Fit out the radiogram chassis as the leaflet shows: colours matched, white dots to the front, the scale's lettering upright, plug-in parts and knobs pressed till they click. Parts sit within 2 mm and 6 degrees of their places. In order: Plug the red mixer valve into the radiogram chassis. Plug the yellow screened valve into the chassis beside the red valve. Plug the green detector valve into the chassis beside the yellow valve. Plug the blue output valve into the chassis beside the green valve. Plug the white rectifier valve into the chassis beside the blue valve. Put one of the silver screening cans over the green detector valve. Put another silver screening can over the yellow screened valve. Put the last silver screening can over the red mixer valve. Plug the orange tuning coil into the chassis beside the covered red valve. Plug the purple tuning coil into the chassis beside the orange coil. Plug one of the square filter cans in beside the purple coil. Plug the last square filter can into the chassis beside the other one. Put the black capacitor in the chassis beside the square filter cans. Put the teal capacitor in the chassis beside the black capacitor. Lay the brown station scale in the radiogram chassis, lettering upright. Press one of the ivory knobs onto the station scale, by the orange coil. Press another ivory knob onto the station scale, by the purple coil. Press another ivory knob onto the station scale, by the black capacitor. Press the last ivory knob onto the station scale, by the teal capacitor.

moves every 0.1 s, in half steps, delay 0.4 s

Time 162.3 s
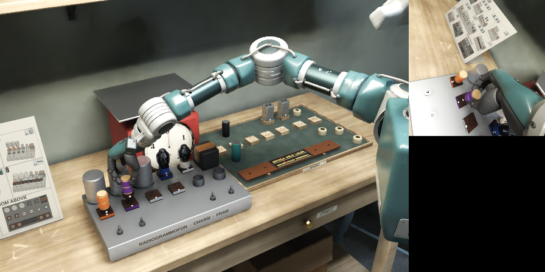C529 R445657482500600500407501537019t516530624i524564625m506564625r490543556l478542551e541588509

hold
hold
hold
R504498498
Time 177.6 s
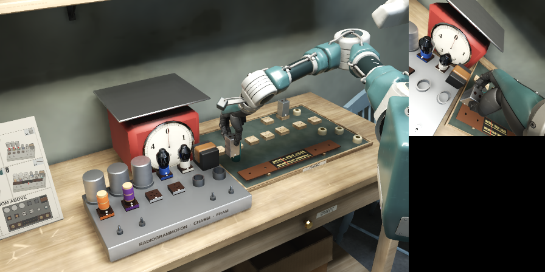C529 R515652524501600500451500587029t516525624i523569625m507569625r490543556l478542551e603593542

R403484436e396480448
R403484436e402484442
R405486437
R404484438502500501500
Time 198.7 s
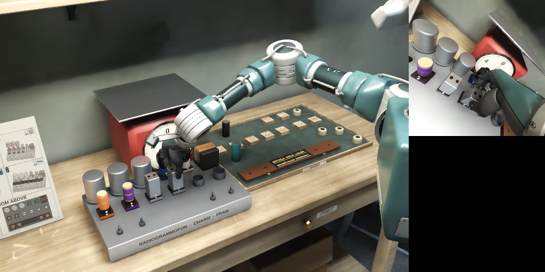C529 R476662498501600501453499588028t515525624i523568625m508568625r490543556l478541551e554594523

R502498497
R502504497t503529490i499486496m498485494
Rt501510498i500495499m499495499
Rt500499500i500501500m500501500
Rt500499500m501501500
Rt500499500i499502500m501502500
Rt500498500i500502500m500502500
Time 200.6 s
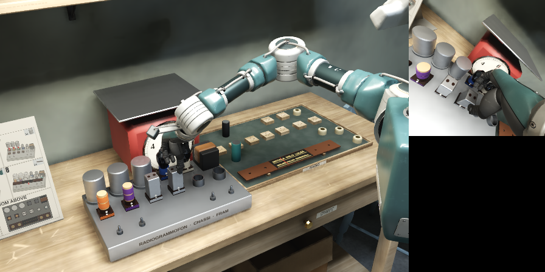C529 R477655499500600501452499588044t515517624i523576625m506576626r490540565l479539559e555592524

R591510570500494500500e620510541
R593510571500494500500
R593508571500494500500
R592508573
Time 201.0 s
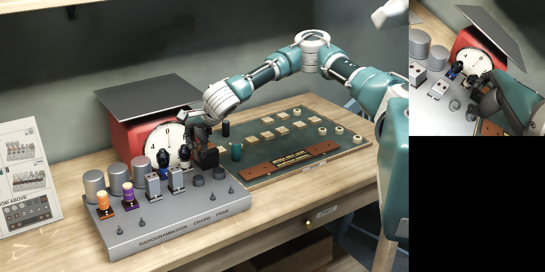C529 R494653514500600501450499587043t515518624i523575625m507576626r490540566l478539560e574591535

R590508572500496500500
R587508577500494500500
R579510582500494500500
R558510595501496498500
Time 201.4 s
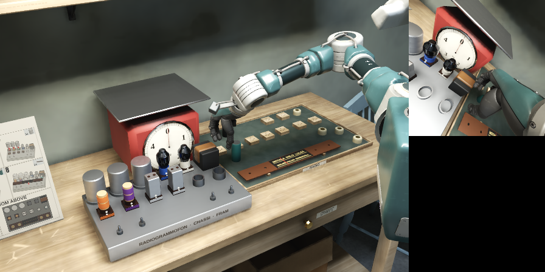C529 R513655529500600501446499584043t515518624i523575625m507576626r490540566l478539560e599594542

R531512604501496498500
R497514610500494500500
R472512609500494500500
R454510605500494500500
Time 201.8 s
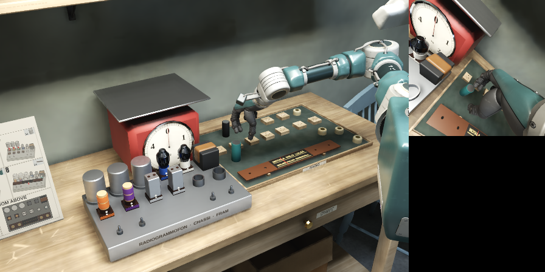C529 R530658546500600500443500582043t515518624i523575625m507576626r490540566l478539560e624600541

R446510603502496501500
R446508603502496501500
R449508598502496501500
R462514573
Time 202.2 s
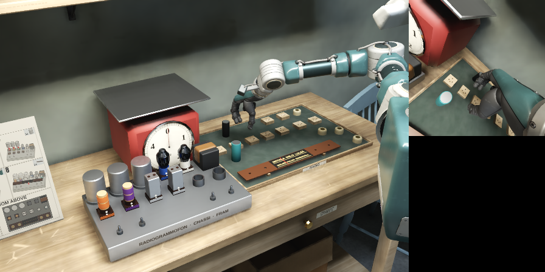C529 R529660569501600500440501580043t515518624i523575625m507576626r490540566l478539560e627601540

R473520545502498501500
R487514518
hold
hold
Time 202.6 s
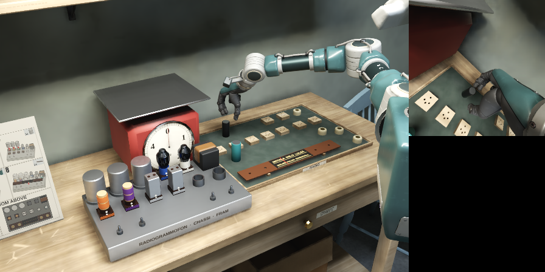C529 R518663589500600499437501578043t515518624i523575625m507576626r490540566l478539560e613600542

hold
hold
hold
hold
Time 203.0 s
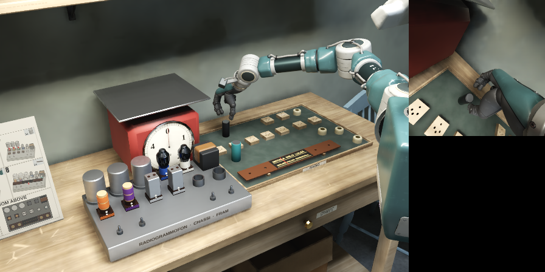C529 R515665594500600500437500578043t515518624i523575625m507576626r490540566l478539560e606600542

R502498497
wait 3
R504516498
R505532496
R505538496
R502532497t500503500i501498500m500497500
R502526497t500505500i501496500m500494500
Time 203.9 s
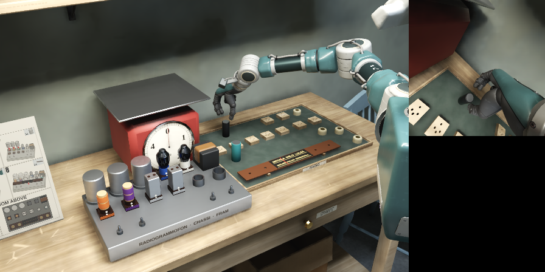C529 R515665593500600500437500578043t515518624i523575625m507576626r490540566l478539560e607600542

R500520496i500496500
R500510496t500504500i500496500m500494500
Rt500504500i500496500m500494500
R502498497t500504500i500496500m500494500
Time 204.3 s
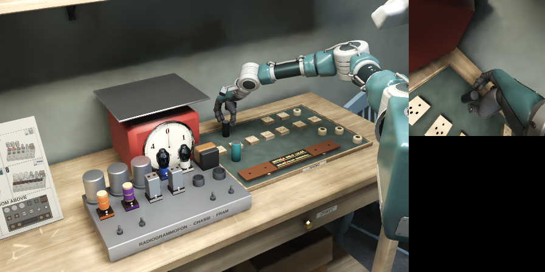C529 R516673594500600500437500578040t515519624i524574625m507574626r490540566l478539560e606602542

Rt500504500i500496500m500494500
Rt500505500i500496500m500494500
Rt500500499i500496500m500499499
Ri500496500
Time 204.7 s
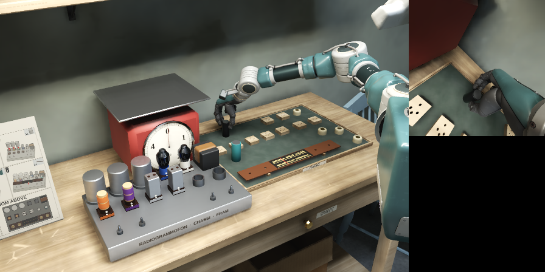C529 R515675593500600500437500578028t515524624i524569625m506566626r490540566l478539560e605602542

Ri500498500
Rt500507499m500496499r500500499
Rt501512498i499498499m500494498r500500497l501501498
Rt501510499i499499499m500495499
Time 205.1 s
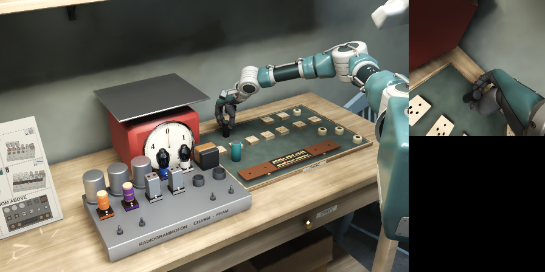C529 R516675594500600500437500578024t515525624i524564625m507564626r490540566l478539560e605602542

Ri499497499m499494499r500500497l501501497
Rm499494498r500500497
Rt500509498l500500498
R502498497r500500497l500500498
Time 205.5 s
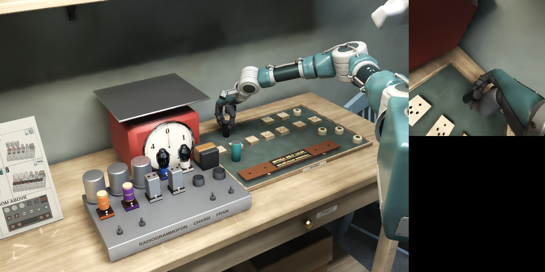C529 R516675593500600500437500578022t515527624i524564625m507563625r490540564l479539558e605602542

Rl500500498
Rt500510498i500496499r500501497l501501498
Rr500501497l500501498
R502486497m500494498l500501498
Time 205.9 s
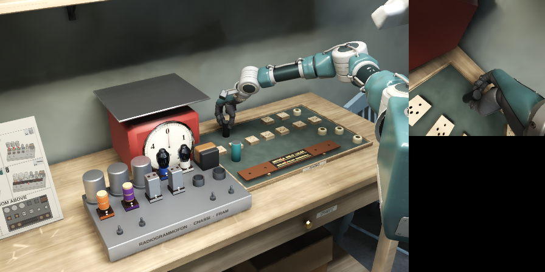C529 R516675593500600500437500578021t516527624i524564625m506562625r490540561l479540556e605602542

R502466497i499496499r500501498l500501498
R511452478t500511498
R525452445500502500500t499511497r500501499
R541460420500504500500t500512497i499495499m500493497r499501499
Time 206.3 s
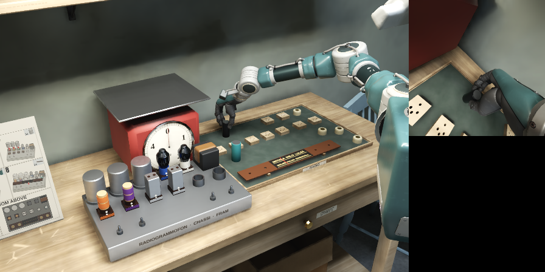C529 R516675593500600500437500578021t516527625i524564625m506562625r490541558l479541553e605602542

R550470404500506500500
R551478398500506500500
R551480395498506499500
R550482397498506499500
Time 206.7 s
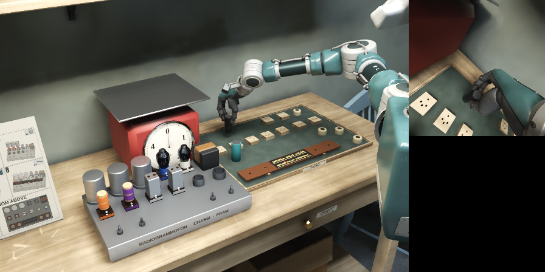C529 R519667587500600500438500578021t515527625i524564625m506563626r490542556l478542551e611601542

R551482398
R533482397498504499500
R504482395498506499500
R466482401498506499500
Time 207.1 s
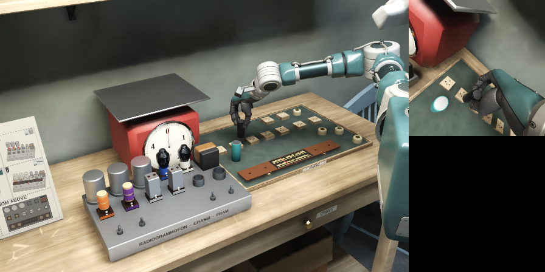C529 R529662567500600500441500581021t515527625i524564626m506562626r489542556l478542551e625601540

R437482409498506499500
R423484417498506499500
R421484418
R422484419500504500500
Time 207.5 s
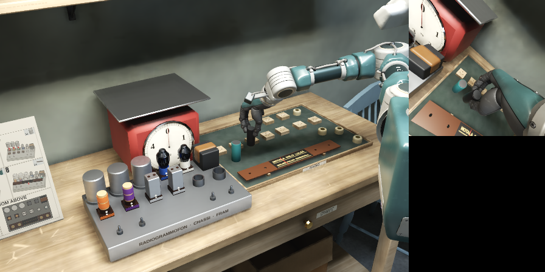C529 R533659547500600501444499583021t515527625i524564626m506562626r489542556l478542551e631601539

R422482419500506500500
R421482421500506500500e382466483
R421482421500504500500
R423484422500504500500
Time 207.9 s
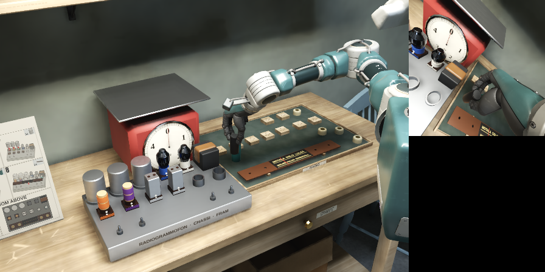C529 R518655531500600500447500585021t515527625i524564626m506562626r489542556l478542551e611600542

R429498423500506500500
R446516442
R473534470
R496536491
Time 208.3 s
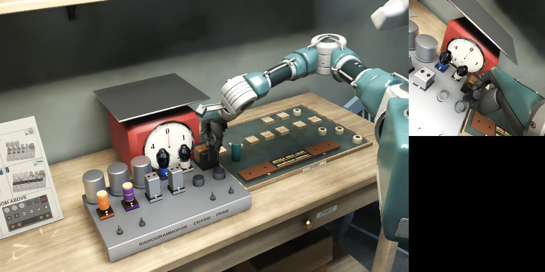C529 R502652515500600500450500587021t515527625i524564626m506562626r489542556l478542551e586595539

R504520500499500502500t499511497m500492497
hold
hold
R500498496
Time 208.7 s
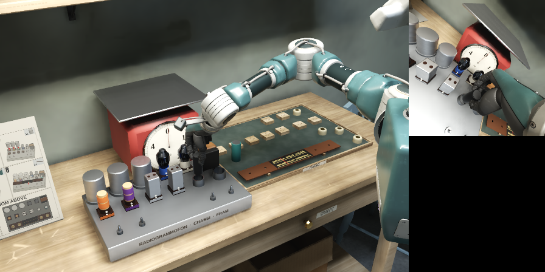C529 R492656505501600500453500588021t515527625i524564626m506562626r489542556l478542551e570596533

hold
hold
hold
hold
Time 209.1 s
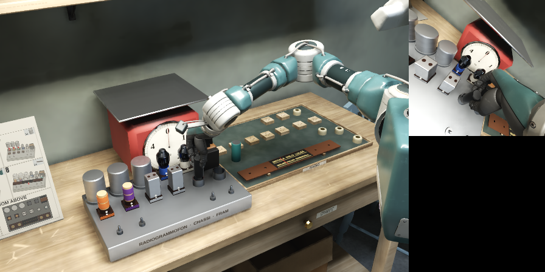C529 R492658506500600500453500588021t514527624i523563625m507562626r489542556l478542551e570598533

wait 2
R500504500
R500512504e502498501
R501516503
R501514498
R502514497
R502512497t501512497
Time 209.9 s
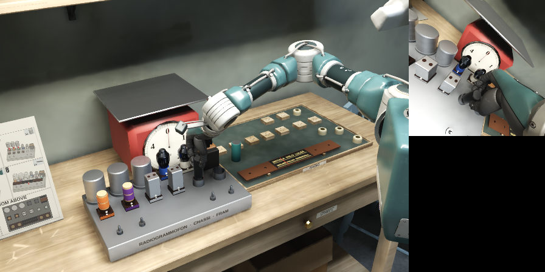C529 R492659506500600500453500588021t514527624i523563625m507562626r489542556l478542551e570598533

hold
hold
R501498498
hold
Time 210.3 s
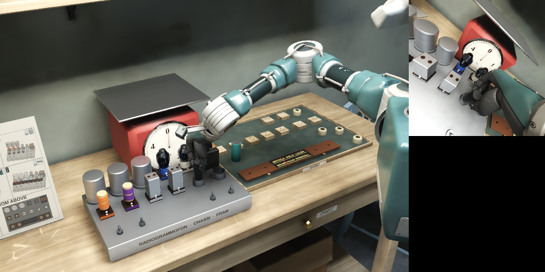C529 R492662506500600500453500588021t514527624i523563625m507562626r489542556l478542551e570598533

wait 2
R502504497
R502510497
R502514497
R501514498t501509498i500497499m499494497
Rt500503499i500499499m500498499
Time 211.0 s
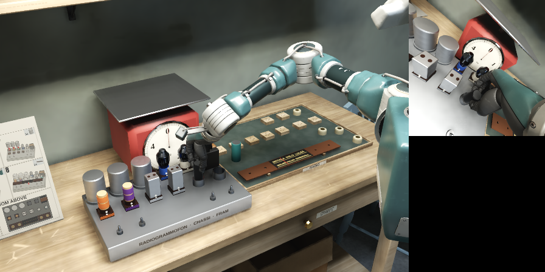C529 R492663506500600500453500588021t515527624i523563625m507562626r489542556l478542551e570599533

R502502497t500499500i500501500m500501500
R502500497i500501500
Rt500498500i500502500m500502500
Rt500498500i500503500m500503500
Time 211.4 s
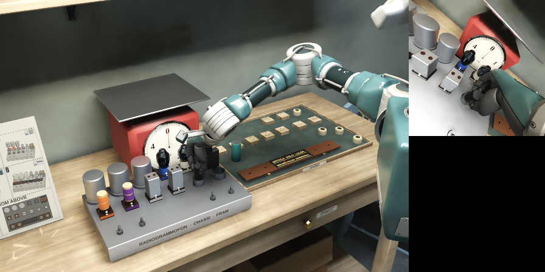C529 R492665506500600500453500588021t515527624i524563625m506562625r489542556l478542551e569600533

Rt500494500i500506500m500508500r500499501l500499501
Ri500508500m500510500r501497503l500500503
Rt500497500m500507500r500498506l501498505
Rl500499503
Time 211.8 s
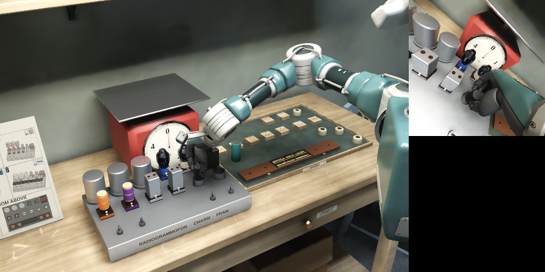C529 R492666506500600500453500588025t515525625i524565625m506564626r489542556l478542551e569600533

Rr500500503l501498504
Rr500500502
R501494498r500500502l501499503
R503470499r500500502
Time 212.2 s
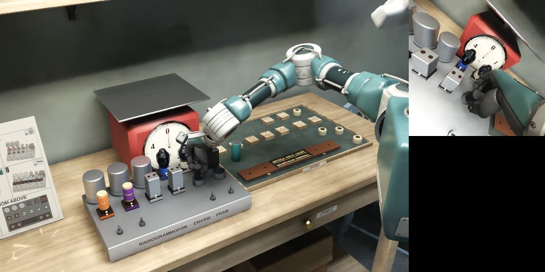C529 R492666506500600500453500588039t515520625i524573625m507573625r490540559l478541554e569600533

R506444506t500498500i500502500m500503500r500500502
R522440529t500497500i500503500m500504500r500500502l500500501
R541454560t500497500i500503500e570480527
R557476580
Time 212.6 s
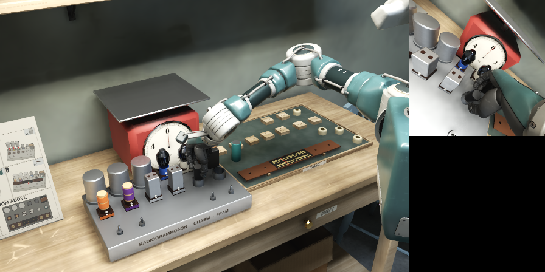C529 R492665506500600500453500588039t515520625i524574625m507574626r490540564l479539558e569600533

R562492588
R562502588
R561502590
R561502590
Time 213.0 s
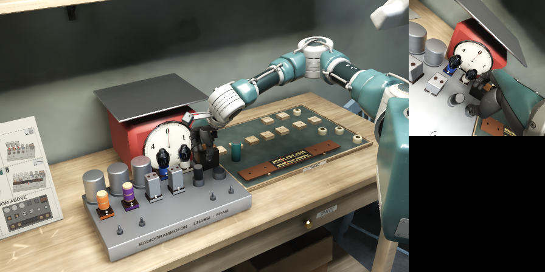C529 R497655515500600500453500588045t515517625i524577625m507577626r490540566l479539560e577596536

R562504588501498498500e593506504
R559510584e583506501
R553520576e572508496
R536534549
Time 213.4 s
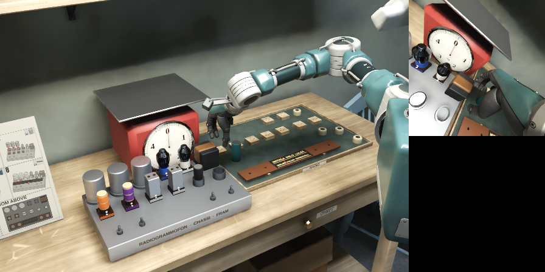C529 R510655534500600499453500588046t515517625i524577625m507578626r490540566l479539560e597598542

R517540519502500501500
R503528499
hold
hold
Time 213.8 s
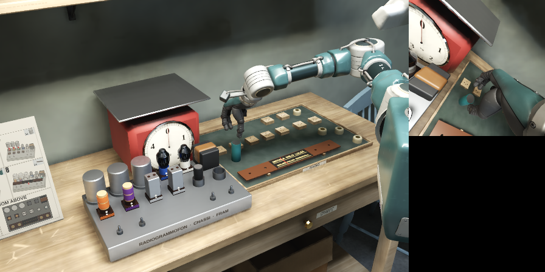C529 R521659550501600499452501588046t515517625i524577625m507578626r490540566l479539560e614599542

hold
hold
R501498498
hold
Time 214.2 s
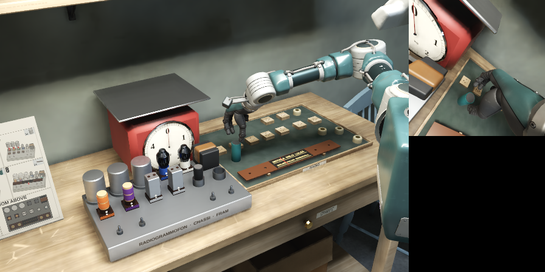C529 R522663552500600500452500588046t515517625i524577625m507578626r490540566l479539560e616601542

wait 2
R503516499
R504534500
R504540500
R501532498t500504500i500497500m500497500
R502526497t500506500i500495500m500495500
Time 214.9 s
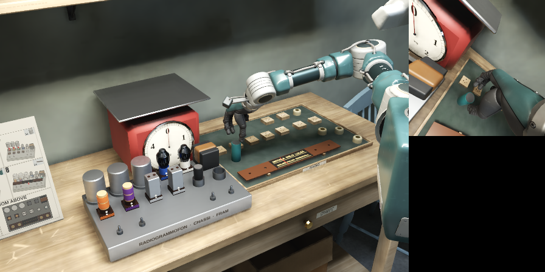C529 R522663552500600500452500588046t515517625i524577625m507578626r490540566l479539560e616601542

R502520497t500506500m500495500
R502512497t500505500i500495500m500494500
Rt500504500i500495500m500494500
Rt500504500i500495500m500494500
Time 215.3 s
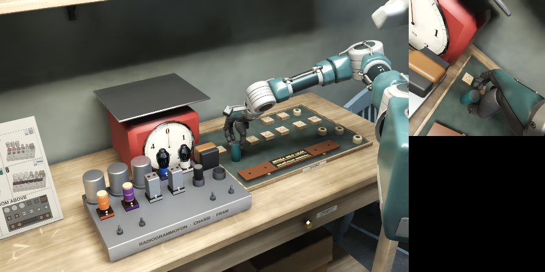C529 R522671552500600500452500588043t515518625i524576625m507576626r490540566l479539560e615601542

Rt500505500i500495500m500494500
Rt500500499i500495500m500497500
Rt500503499i500499500m500498499
Rt501508498i499498499m500497498r500501499l500500499
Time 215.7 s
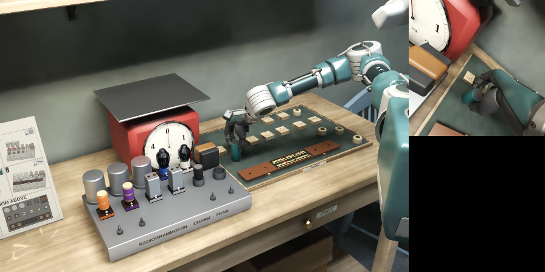C529 R522673552500600500452500588030t515524625i524569625m507569626r490540566l479539560e614602542

Rt501513497i499497499m500496498r500500497l501500497
R502496497t501514497i499495499m499494498
R506482490t501512498r500500497l501501497
R509466477500502500500r500500497l501501497
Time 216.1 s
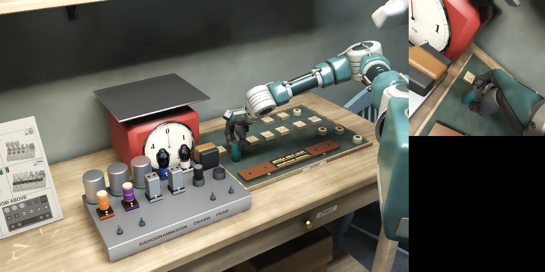C529 R522673552500600500452500588028t515524624i524567626m507566626r490540566l479539560e614602542

R508452451500506500500m500494498
R501448424500508500500t500511497i499494498r500500497l500500498
R481446410500512500500
R464446409500514500500r500501497l500500498e425482502
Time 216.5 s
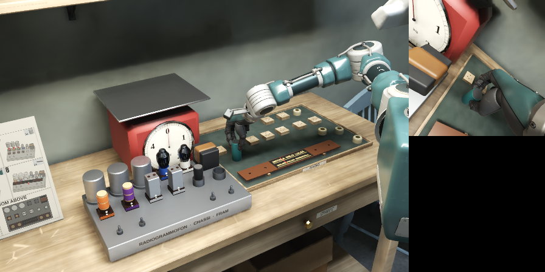C529 R523671551500600500452500588025t515527624i524567626m506567625r490540562l479539556e615602542

R449448409500514500500e404476497
R446450410500512500500
R450458412500512500500r500501498l500501499
R453472419498512499500
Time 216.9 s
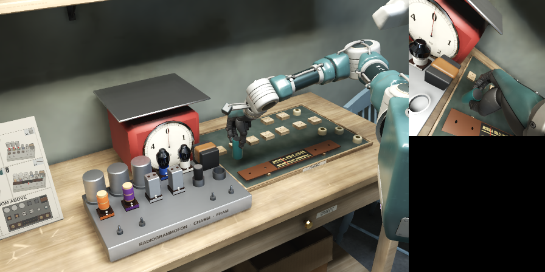C529 R522661537500600500458500591025t515526624i524567625m506566625r490540559l479540554e612601542

R470504445
R487530476r499502499l500501499
R501528494
hold
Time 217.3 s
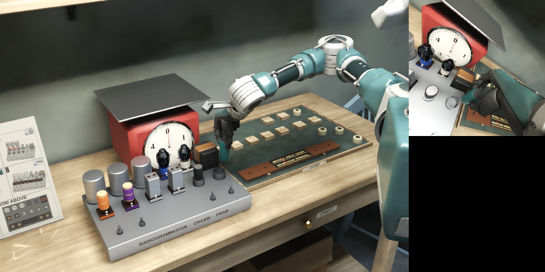C529 R511652519500600500466500594025t515526624i524567625m506566625r490541557l479540552e592596541

hold
hold
hold
R501500498
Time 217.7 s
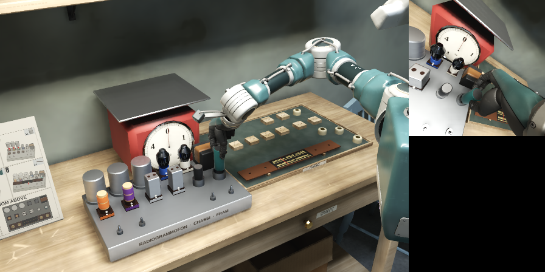C529 R508656514500600500468501595025t515526624i524567625m506566625r490543556l478542551e583597538

hold
hold
hold
hold
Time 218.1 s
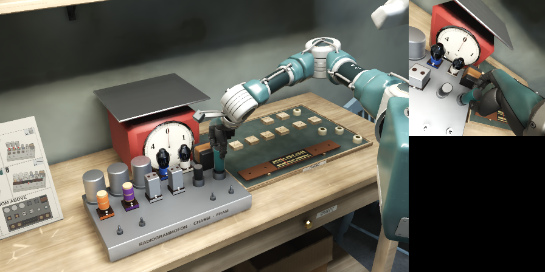C529 R508656514500600500468501595025t515526624i524567625m506566625r490543556l478542551e583597538

hold
R501504498e500496500
R498510499502502501500
R498514499
R501516498
R502514497
R502512497
